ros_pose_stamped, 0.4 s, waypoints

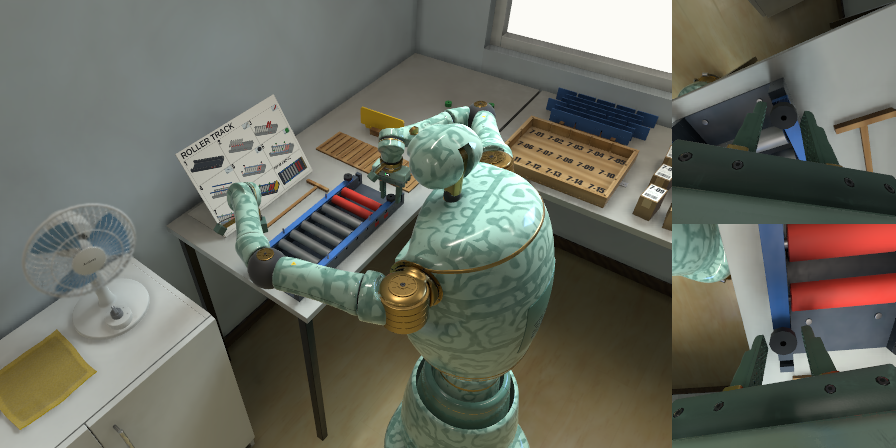R 417 -289 869, 0 -1 -100, 100 4 0, 41. L 634 121 872, 1 -1 -100, 76 -65 1, 41. Base. Camera -208 875 1998, 43 -59 -69, -83 -55 -5
right_pose: {position: {x: 0.4167, y: -0.2886, z: 0.8690}, orientation: {x: 0.694, y: 0.720, z: -0.003, w: 0.001}}
right_gripper: {position: 0.0407}
left_pose: {position: {x: 0.6338, y: 0.1210, z: 0.8723}, orientation: {x: 0.909, y: 0.416, z: 0.001, w: 0.005}}
left_gripper: {position: 0.0410}
base: {forward: 0.0000, left: 0.0000, turn_left: 0.000}

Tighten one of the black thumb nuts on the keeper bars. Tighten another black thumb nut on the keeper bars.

right_pose: {position: {x: 0.4168, y: -0.2886, z: 0.8700}, orientation: {x: 0.325, y: 0.946, z: -0.003, w: 0.000}}
left_pose: {position: {x: 0.6333, y: 0.1208, z: 0.8722}, orientation: {x: 0.652, y: 0.758, z: -0.001, w: 0.005}}
